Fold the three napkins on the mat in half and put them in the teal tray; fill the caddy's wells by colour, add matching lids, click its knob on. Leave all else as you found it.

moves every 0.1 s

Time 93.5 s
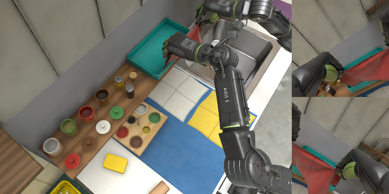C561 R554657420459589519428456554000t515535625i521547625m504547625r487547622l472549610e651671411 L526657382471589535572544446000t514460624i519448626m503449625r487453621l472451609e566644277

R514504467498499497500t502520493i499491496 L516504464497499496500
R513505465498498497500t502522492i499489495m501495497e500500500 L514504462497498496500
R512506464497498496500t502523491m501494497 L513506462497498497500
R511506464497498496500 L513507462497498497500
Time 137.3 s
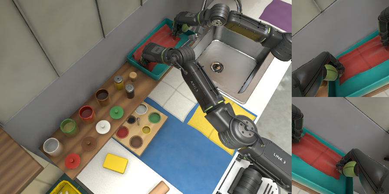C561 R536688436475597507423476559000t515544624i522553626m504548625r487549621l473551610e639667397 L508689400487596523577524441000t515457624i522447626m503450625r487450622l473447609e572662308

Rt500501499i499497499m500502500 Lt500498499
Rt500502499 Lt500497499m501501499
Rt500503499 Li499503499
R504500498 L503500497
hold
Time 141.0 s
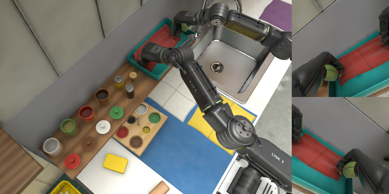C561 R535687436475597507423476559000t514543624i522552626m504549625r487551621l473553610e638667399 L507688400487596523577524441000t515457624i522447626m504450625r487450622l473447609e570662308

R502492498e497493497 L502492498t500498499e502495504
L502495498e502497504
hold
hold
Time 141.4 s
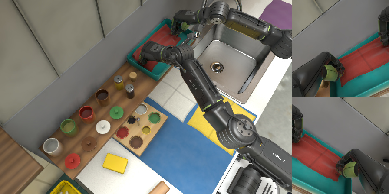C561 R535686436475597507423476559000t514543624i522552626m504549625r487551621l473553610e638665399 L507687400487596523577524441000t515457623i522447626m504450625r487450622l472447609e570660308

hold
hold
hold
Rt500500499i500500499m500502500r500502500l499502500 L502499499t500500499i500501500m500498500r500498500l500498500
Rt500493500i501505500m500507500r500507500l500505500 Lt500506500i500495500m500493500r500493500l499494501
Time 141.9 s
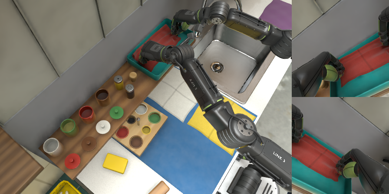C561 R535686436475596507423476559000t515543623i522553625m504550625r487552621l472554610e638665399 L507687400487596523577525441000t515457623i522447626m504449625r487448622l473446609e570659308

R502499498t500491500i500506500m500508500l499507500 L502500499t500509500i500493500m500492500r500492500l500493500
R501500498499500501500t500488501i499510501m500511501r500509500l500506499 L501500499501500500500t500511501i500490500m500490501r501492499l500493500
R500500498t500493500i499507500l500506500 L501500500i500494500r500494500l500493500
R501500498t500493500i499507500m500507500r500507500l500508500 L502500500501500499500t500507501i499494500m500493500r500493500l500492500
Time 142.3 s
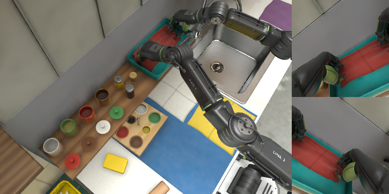C561 R534686436474596506423476559016t514531624i522562626m504562626r487562621l472562609e637665397 L506687401487596524577525441016t515469624i522438626m504438626r487439622l472437609e571660309

R501500497500499501500t500495501i500505500m500505500r500506500l500508500 L502500500t500505501i499495500m500494500r500493500l500493500
R501500497t500495501i500505500m500505500r500506500l500507500 L502500500t500505501i499495500m500495500r500494500l500495500
R501501498499500501500t501495501i499505500m500506500r500506500l500506500 L502500500501500500500t500504500i500496500m500495500r500495500l500496500
Rt501496500 L502500500t500504500i500496500m500496500r500496500l500496500
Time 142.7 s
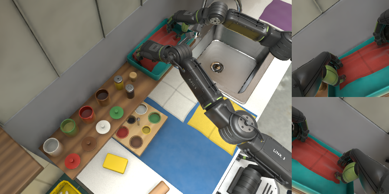C561 R533687436473596505423475559029t515525625i521569626m504569625r487569621l472571609e637665396 L506688402488596525577525441028t514474625i521432626m504432625r487431622l473429609e572661312

R502501498t500496500i500503500m500504500r500504500l500504500 L502500499t501504500i500497500m500496500r500497500l500496500
R502501497t500496500i500504500m500504500r500504500l500504500 L503501499501501500500t501504500i500496500m500496500r500496500l500496500
R502502497500499501500 L502501498l500497500
R502502497499499501500 L502502497t500502500
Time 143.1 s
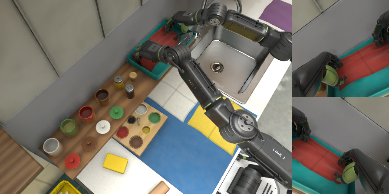C561 R533687435472596504423475559037t515521625i521573626m504573625r487573621l472575609e637666396 L506688402489596526577525441036t515478625i521428626m504427625r487427622l473425609e573662313

R503503498 L504503498500500499500
R503504497 L504505498
R504506498 L504506498
R503506498499500500500 L503506497
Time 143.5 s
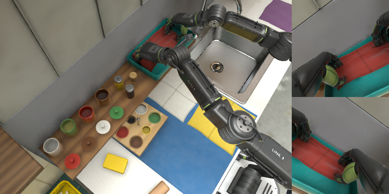C561 R533690435472596503423475559038t515521625i521573626m504573625r487574621l472576609e637667398 L506691403490596526577524441037t515479625i521427626m504427625r487426622l473425609e573663313

R503505498 L503505497500500499500
R503504497 L503504497
R504503498 L503503497
hold
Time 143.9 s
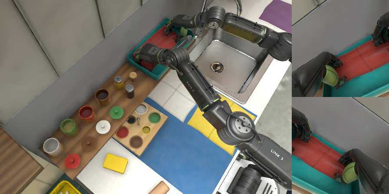C561 R533692435472596503423476559037t515521625i521573626m504573625r487574621l472576609e637669399 L506693402491596526577523441037t516479625i521427626m504427625r487426622l473425609e572664312

R503501498 L503502497
hold
Lt499502500
hold
Rt500498500 Lt499503500
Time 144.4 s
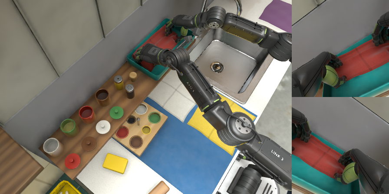C561 R533692435472596502423476559037t515522624i521573626m504573625r487574621l472576609e637669398 L506693402491596526577523441036t515478624i521427626m504427625r487426622l473425609e572664312

hold
R503501498 L503501498t499503500
R504501497499500499500 L504501497500500499500t499504500
R505501497 L505501496
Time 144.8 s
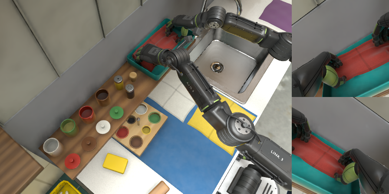C561 R533692435473596501423477559036t515522624i521573626m504573625r487574621l472576609e638669399 L507693402492596526577523441036t515478624i521427626m504427625r487426622l473425609e571664311

R505500497499500498500t499497500 L506501495499500498500
R505501497498500498500t499496500 L506502495498500498500
R505501495498500498500 L506502496499500498500t499504501
R506501496498500498500 L506502495499500498500t500505501
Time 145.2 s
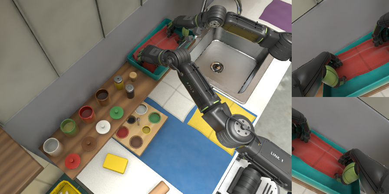C561 R535692433476597499422481560037t515521624i521573626m504573625r487574621l472576609e638668398 L508693401495597524578519440036t515478624i521427626m504427625r487426622l473425609e570663310

R506501497498500498500 L506502495498500497500
R506501496498500498500t499497501 L506502495498500497500
R506501496498500498500 L507502495499500498500t499505501
R506501496498500498500 L506502495499500498500t499505501
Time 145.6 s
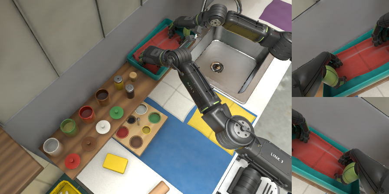C561 R537692432479598496422486560038t515521624i521573626m504573625r487574621l472576609e638668399 L511693399498598522579515440037t515479624i521427626m504427625r487426622l473425609e569662308

R506501496 L505503495498500497500t499505501
R506501497499500499500 L506503496
R506501498498500498500 L506503497499500498500
R504501497 L504503496
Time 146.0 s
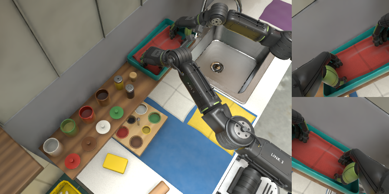C561 R538693431481598493421489561038t515520625i521573626m504573625r487574621l472576609e638667399 L512693398502598520579511440038t515480625i521427626m504427625r487426622l473425609e569662308

R503501497499500499500 L504503497499501499500
R503501498t500498500
L502503499500500500500
hold
hold
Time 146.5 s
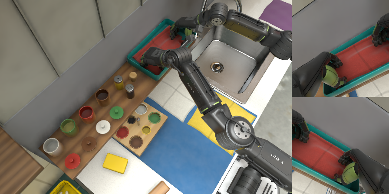C561 R539693431482598493421490561039t515520624i521573626m504573625r487574621l472576609e638667399 L512693398502598520579510439038t515480625i521427626m504427625r487426622l473425609e569662308

R502501499500500499500 L502503499499500499500t499503500
R502501499499500499500t500504500i500493500m500495500r500495500l500495500 L502503499499500498500t500496500i500506500m500505500r500505500l500505500
Rt500505500 Lt500495500
R502501499i500493500m500495500r500495500l500495500 Lt500495500i500507500m500505500r500505500l500505500
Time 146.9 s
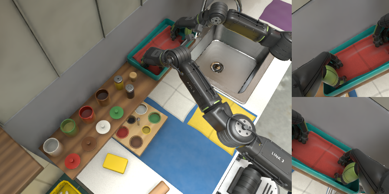C561 R539693431483598491421492561030t515523624i521567626m504569625r487570621l472571609e637667398 L513694397505598519579508439030t515477625i521432626m504431625r487431622l473429609e571662310

R501501499501500501500t500505500i500493500m500495500r500495500l500495500 L501502499500500502500t500495500i500507500m500505500r500505500l500505500
R502501498t500504500i500493500m500495500r500495500l500495500 L501502499501500502500t500495500i500507500m500505500r500505500l500505500
R502501499501500501500t500504500i500493500m500495500r500495500l501494500 Lt500495500i500507500m500505500r500505500l500505500
R502501499502500502500t500504500i500493499m500495500r500495500l501494500 L501502498501500502500t500495500i500507500m500505500r500505500l500505500
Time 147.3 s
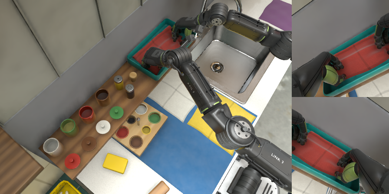C561 R539693431482598492421490561020t515527624i521560626m504564625r487564621l472566609e638668399 L513694397503598519579510439019t516472625i521440626m504437625r487436622l473434609e570662308

R502501499502500502500t500504500i500493499m500495500r500495500l500494500 L502502498502500502500t499495500i500507500m500505500r500505500l500505500
R502501499501500502500t500504500i500494500m500495500r500495500l500495500 L502502499502500502500t499496500i500507499m500505500r500505500l500505500
R501501499501500502500t499504500i500495500m500495500r500495500l500495500 L501502499502500502500t499496500i500507499m500505500r500505500l500505500
R501501500502500503500t499504500i500495500m500494500r500495500l500494500 L501502499501500503500t500496500i500506499m500506500r500505500l500505500
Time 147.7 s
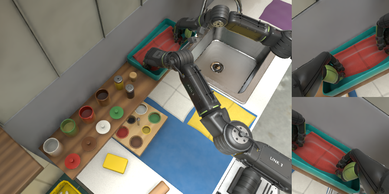C561 R539693430479598495421486560006t515533624i521552626m504557626r487557622l472558609e641669402 L513694397500598522578514440004t515465624i521449626m504444626r487443622l473441609e567662304

R502501500502500503500t499504500i500494499m500494500r500495500l500494500 L501502499502500503500t500496500i500505499m500506500r500506500l500505500
R502501500502500502500t500504500m500494500r500495500l500494500 L501502499502500502500t499496500m500506500r500506500l500505500
R502501499502500502500t500505500m500494500r500495500l500494500 L501502498502500502500t499496500m500506499r500506500l500505500
R502501499502500503500t500506500m500494499r500495500 L501502498502500503500t500495500m500505499r500505500l500505500
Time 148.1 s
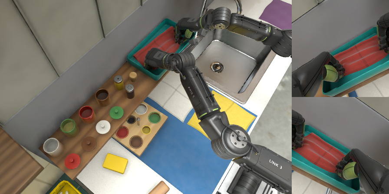C561 R539693431475597498422482560000t515535625i521549625m504552626r487552622l472551610e643671406 L513694397496597525578518440000t515461625i521451625m504450626r487450622l473447609e565662301

Rt500506498i500496498m500497498r500495500 L501502499t500495500l500504500
Rt501515495i499491497m501495497 Lt500493499
R501502500t502522492i498488495m501493497 Lt500493499
Rt502524491i498487494
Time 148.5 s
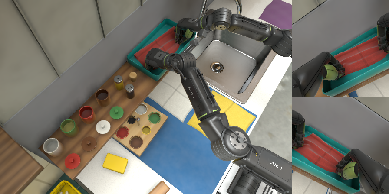C561 R539693431474596498422480560000t515537625i520550625m504549626r487547622l472549610e644672407 L513694397495597525577520440000t515460626i521450626m504450626r487453622l473451609e565662300

Lt501487495i499507497m500505497
Ri500486494m501494497 Lt502480491i498512495m501507496
Lt502477490i498513494m501508496
Lt502478491
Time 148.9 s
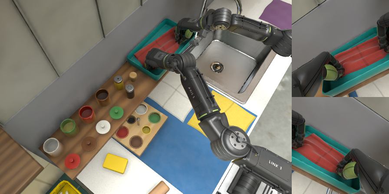C561 R539693431474597498422480560000t515537625i518550625m504549626r487547622l472549610e644672407 L513694397495597525577520440000t515458625i520450625m504451626r487453622l473451609e565662300

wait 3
R501499500 L501500499
R501497500e497496497 L501497499
R501494500e499494497 L501494499
R502492499 L501492498
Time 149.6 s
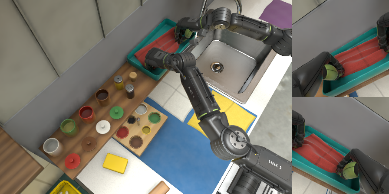C561 R539692431474597498422480560000t515537625i518550625m504549626r487547622l472549610e644670407 L513693398495597525577520440000t515458625i519449625m504451626r487453622l473451609e565662300

R503490498 L502490498
R503490498 L502490498
R502490499 L503489498
R501491499 L502491499
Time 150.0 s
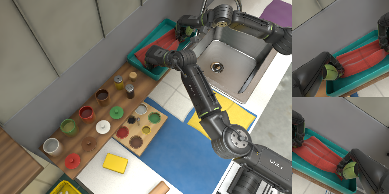C561 R539689431474597498422480560000t515537625i518550625m504549626r487547622l472549610e644668406 L512690397495597525578520440000t515457625i519449626m504451626r487453622l473451609e565660300

R501492499 L502492499
R502494498 L502494499
hold
R502498499
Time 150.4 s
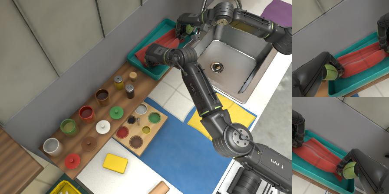C561 R539686431474597498422480560000t515537625i518550625m504549626r487547622l472549610e643667405 L512687397495597525578520440000t515457624i519449626m504451626r487453622l473451609e566659301

hold
hold
hold
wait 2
R501499499 L501499499
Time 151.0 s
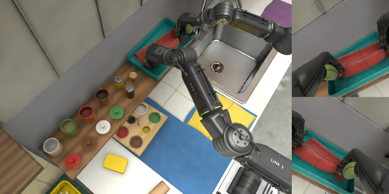C561 R539686431474597498422480560000t515537625i518550625m504549626r487547622l472549610e643667405 L513687398495597525578520440000t515457624i519449626m504451626r487453622l473451609e566659301

hold
hold
hold
hold
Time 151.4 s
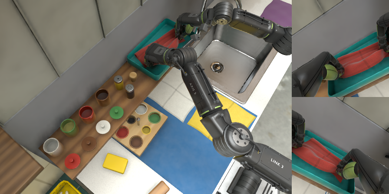C561 R538686431474597498422480560000t515537625i518550625m504549626r487547622l472549610e643667405 L512687398495597525577520440000t515457624i519449626m504451626r487453622l473451609e566659301

hold
hold
hold
hold
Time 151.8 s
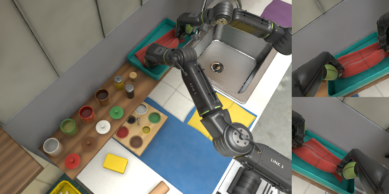C561 R538686431474597498422480560000t515537625i518550625m504549626r487547622l472549610e643667405 L512687398495597525578520440000t515457624i519449626m504451626r487453622l473451609e566659301

hold
hold
hold
hold
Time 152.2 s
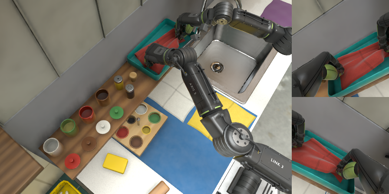C561 R538686431474597498422480560000t515537625i518550625m504549626r487547622l472549610e643667405 L512687398495597525578520440000t514456624i519448626m504453625r487453622l473451609e566659301

Li500515494
hold
Lt501497499i501504499m500497500r500496500l500496500
Lt501499500i502503499
Lt501498499i501504498
Lt500495498i500506498m500500499
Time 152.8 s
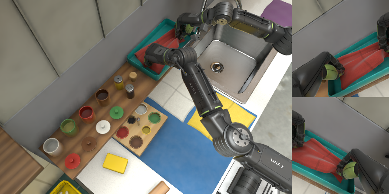C561 R538686431474597498422480560000t515537625i518550625m504549626r487547622l472549610e643667405 L512687398495597525578520440000t515457625i521447626m504451625r487449622l473447609e566659301

Lt500497499i500504499
Lt500497499
Lt500498499i499504499
Li499503499m500500501
hold
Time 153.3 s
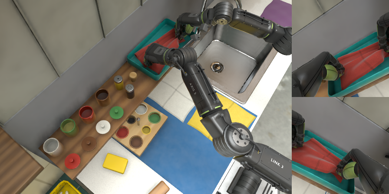C561 R538686431474597498422480560000t515537625i518550625m504549626r487547622l472549610e643667405 L512687398495597525578520440000t515458624i521448626m504451625r487449622l473447609e566659301

hold
Lt500498499
Li500501499
hold
Lt500496499
hold
Lt500496499
hold
Lt500497499
hold
Li501499500
hold
hold
Lt500497499
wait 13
Li500498501
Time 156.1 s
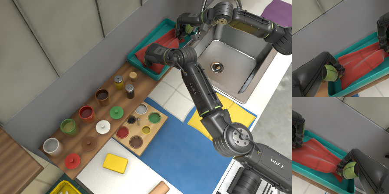C561 R538686431474597498422480560000t515537625i518550625m504549626r487547622l472549610e643667405 L512687398495597525578520440000t514460624i522451625m504451625r487449622l473447609e566659301

Lt500498499i500496501m500499500l500499500
Lt500501499i501492502m500496500r500497500l500497500
L502499499500500499500t500507500i500490501m500492500r500492500l499492500
Lt500506500i501493500r500494500l500494500
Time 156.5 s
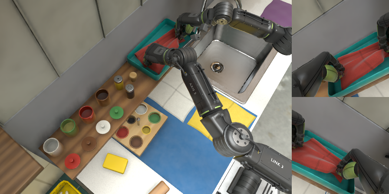C561 R538686431474597498422480560000t515537625i518550625m504549626r487547622l472549610e643667405 L512687398495597525578519440000t514461624i522447626m504447625r487446622l473443609e566659302

L501500500500500499500t500509500i500490500m500491500r500491500l499492500
L501500500499500499500t501504500i500495498m500496500r500496500l500496500
L502499500499500499500t501506500i499492499m500493500r500493500l500493500
L502499500500500499500t501505500m500495500r500495500
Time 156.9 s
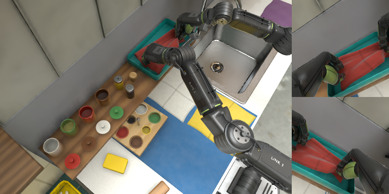C561 R538686431474597498422480560000t515538625i518550625m504549626r487547622l472549610e643667405 L512687398497597524578518440015t514469624i522439626m504439625r487438622l472436609e567660304

L501500499500500498500t500506500i500494500m500494500r500494500l500494500
L501500499499500498500t500505500i500495500m500494500r500495500l500495500
L502500499499500498500t500504500i500495500m500495500r500495500l500495500
L502500499t500505500i500495500m500494500r500495500l500495500
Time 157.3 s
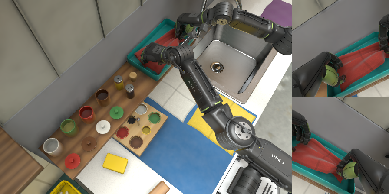C561 R538686431474597498422480560000t515538625i518550625m504549626r487547622l472549610e643667405 L512688399500597523579514440030t515476624i521431625m504431625r487430622l473428609e569660307

L502500499500500499500i500496500r500496500l500496500
L502500499500500498500t500506501i500495500m500495500r500495500l500495500
L502500499499500498500r500496500
L502501499499500498500t500503500
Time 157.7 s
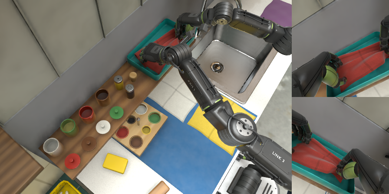C561 R538686431474597498422480560000t515538625i518550625m504549626r487547622l472549610e643667405 L512688399503597523579512440041t515481624i521425625m504425625r487425622l473423609e572660311

L503503498m500499500
L504504497500500498500
L503505496500500498500
L504507497500500498500
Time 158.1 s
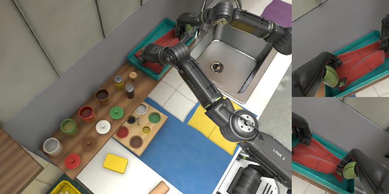C561 R538686431474597498422480560000t515538625i518550625m504549626r487547622l472549610e643667405 L512690399506597522579509439044t515483624i521424625m504424625r487423622l473422609e573661313

L503507497500500498500
L503506497
L504505497
L504504496
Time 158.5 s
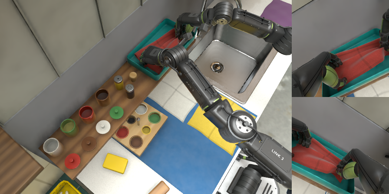C561 R538686431474597498422480560000t515538625i518550625m504549626r487547622l472549610e643667405 L512693399508597522579507439044t515483624i521424625m504424625r487423622l473422609e572663312

L503503496
L503502497
L502502498499500500500
hold
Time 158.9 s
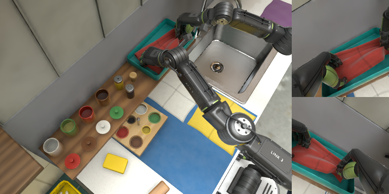C561 R538686431474597498422480560000t515538625i518550625m504549626r487547622l472549610e643667405 L512694399508597522579507439043t516482624i521424625m504424625r487423622l473422609e572663312

hold
hold
Lt500496501i500505500m500505500r500506500l500504500
hold
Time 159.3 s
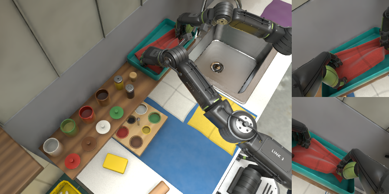C561 R538686431474597498422480560000t515538625i518550625m504549626r487547622l472549610e643667405 L512694399508597521579507439040t515481625i521427625m504426625r487427622l473424609e573663313

Lt500495500i500505500m500505500r500506500l500504500
L502503498t499494500i500505500m500505500r500506500l500504500
Lt499494500i500505500m500505500r500506500l500504500
Li500505500m500505500r500506500l500504500
